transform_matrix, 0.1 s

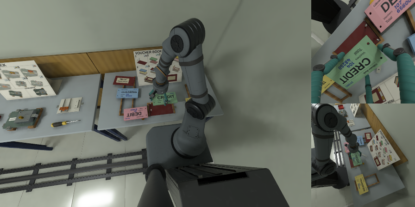R 416 75 101, -1 0 -100, 0 100 0, 116. Base. Camera 4 160 808, 47 -6 -88, -13 -99 0
matrix: -1.000 0.000 -0.006 0.416 0.000 1.000 -0.001 0.075 0.006 -0.001 -1.000 0.101; gripper: 0.116
base: 0.000 0.000 0.000

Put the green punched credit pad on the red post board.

matrix: -1.000 0.000 -0.007 0.406 0.000 1.000 -0.009 0.081 0.007 -0.009 -1.000 0.100; gripper: 0.106
